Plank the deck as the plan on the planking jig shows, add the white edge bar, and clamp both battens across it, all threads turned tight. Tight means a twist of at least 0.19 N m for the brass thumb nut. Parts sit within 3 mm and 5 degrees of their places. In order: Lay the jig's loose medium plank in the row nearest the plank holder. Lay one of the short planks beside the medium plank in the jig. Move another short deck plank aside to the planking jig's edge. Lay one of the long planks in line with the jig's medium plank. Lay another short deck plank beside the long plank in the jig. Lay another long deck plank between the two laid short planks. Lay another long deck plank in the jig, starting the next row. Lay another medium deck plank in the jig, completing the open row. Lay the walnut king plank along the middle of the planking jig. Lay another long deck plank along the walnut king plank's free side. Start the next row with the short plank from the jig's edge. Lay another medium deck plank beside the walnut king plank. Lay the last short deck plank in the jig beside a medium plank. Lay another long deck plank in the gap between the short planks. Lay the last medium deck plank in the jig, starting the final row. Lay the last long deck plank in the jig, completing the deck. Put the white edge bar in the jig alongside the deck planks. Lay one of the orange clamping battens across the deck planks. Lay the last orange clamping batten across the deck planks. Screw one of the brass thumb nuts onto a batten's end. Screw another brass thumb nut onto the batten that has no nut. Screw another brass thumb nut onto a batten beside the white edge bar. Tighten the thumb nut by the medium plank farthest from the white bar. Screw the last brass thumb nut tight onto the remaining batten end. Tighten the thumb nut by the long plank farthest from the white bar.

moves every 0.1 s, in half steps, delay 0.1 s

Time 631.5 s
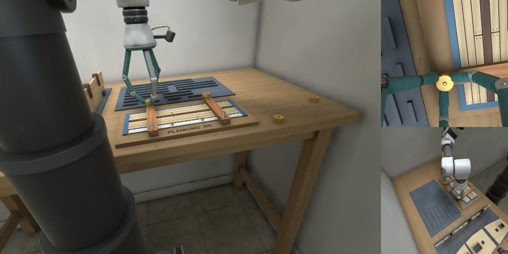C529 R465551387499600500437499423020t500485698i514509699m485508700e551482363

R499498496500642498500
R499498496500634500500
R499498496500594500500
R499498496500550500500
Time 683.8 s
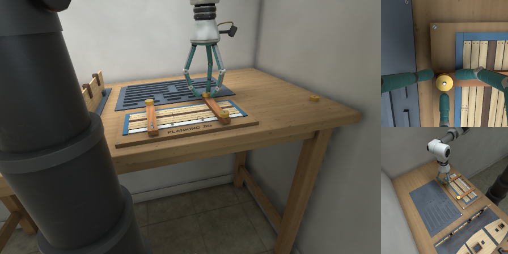C529 R509551397500600500470500405037t500475700i521512699m478512700e568479331

R498498498
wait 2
Rt500505500i496498500m504498500
hold
Rt500505500i496498500m504498500
Rt500505500i497498500m504497500
Rt500505500i497498500m504497500
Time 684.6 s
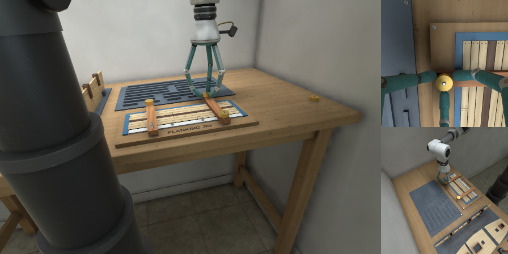C529 R509551397500600500470500405027t500481700i517510699m483510699e568479331

Rt500501500i497498500m504498500
Ri497498501m501500500
Rt500503499i500499500m502499499
Rt500509497i493496497m509495497
R498498498t500514495i487493494m515491494
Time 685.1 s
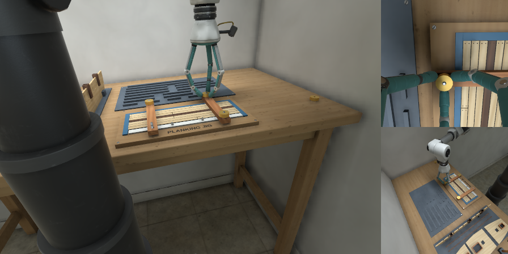C529 R509551397500600500470500405023t500482700i515508700m485509700e568479331

R499498496500514500500t500513496i487493495
R499496496500540500500e492514485
R497496495500562500500
R495496495500574500500t500514496i485493495m516490494
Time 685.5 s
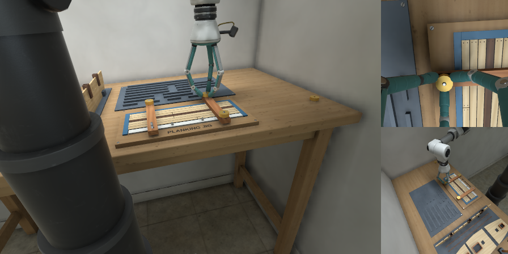C529 R509551397500600500457500410020t500484699i514507699m486509699e567481329

R493496493500578500500t500515495i482494493m517487493
R491496495500578500500t500516495i479496493m517484492
R489496494500578500500i477498492m515483492e484518488
R488496496500580500500i477500493m514482493e489510494
